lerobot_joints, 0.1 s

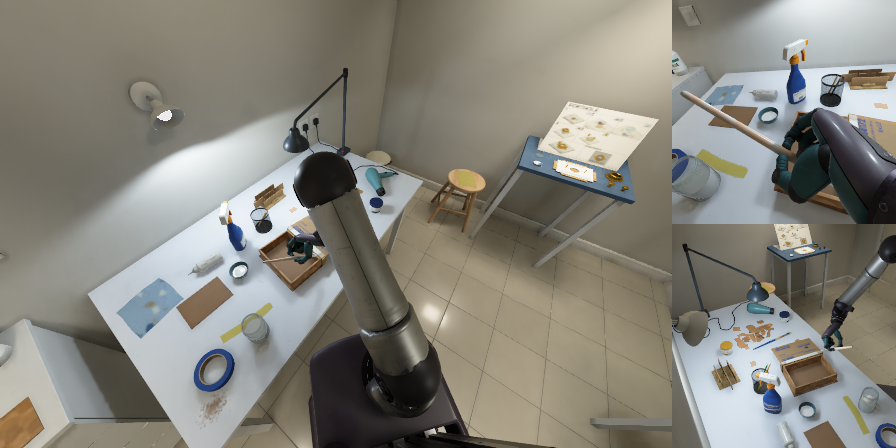R joints -21 47 -25 112 -83 -68 88, 456 196 173, -38 58 -72, 83 55 0, 0, tips 19 36 106, 19 56 107, 6 45 63, -10 43 55, -22 42 51. Torso joints 726. Base. Camera 19 138 849, 64 -14 -76, -21 -98 0
{"j1.pos": -21.4, "j2.pos": 47.5, "j3.pos": -24.9, "j4.pos": 112.2, "j5.pos": -82.8, "j6.pos": -67.7, "j7.pos": 87.6, "grip.pos": 0, "thumb_x.pos": 18.7, "thumb_y.pos": 35.6, "thumb_z.pos": 106.3, "index_x.pos": 19.4, "index_y.pos": 56.3, "index_z.pos": 106.7, "middle_x.pos": 6.2, "middle_y.pos": 45.2, "middle_z.pos": 62.8, "ring_x.pos": -10.5, "ring_y.pos": 42.9, "ring_z.pos": 55.5, "little_x.pos": -22.4, "little_y.pos": 42.2, "little_z.pos": 50.6, "t1.pos": 726.1, "forward.pos": 0.0, "left.pos": 0.0, "turn_left.pos": 0.0}

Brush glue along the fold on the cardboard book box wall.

{"j1.pos": -26.2, "j2.pos": 46.9, "j3.pos": -21.4, "j4.pos": 108.6, "j5.pos": -80.1, "j6.pos": -63.5, "j7.pos": 94.5, "grip.pos": 1, "thumb_x.pos": 21.1, "thumb_y.pos": 49.8, "thumb_z.pos": 99.2, "index_x.pos": 21.6, "index_y.pos": 42.6, "index_z.pos": 97.3, "middle_x.pos": 6.2, "middle_y.pos": 45.2, "middle_z.pos": 62.7, "ring_x.pos": -10.7, "ring_y.pos": 43.2, "ring_z.pos": 55.3, "little_x.pos": -22.1, "little_y.pos": 42.2, "little_z.pos": 50.5, "t1.pos": 726.1, "forward.pos": 0.0, "left.pos": 0.0, "turn_left.pos": 0.0}
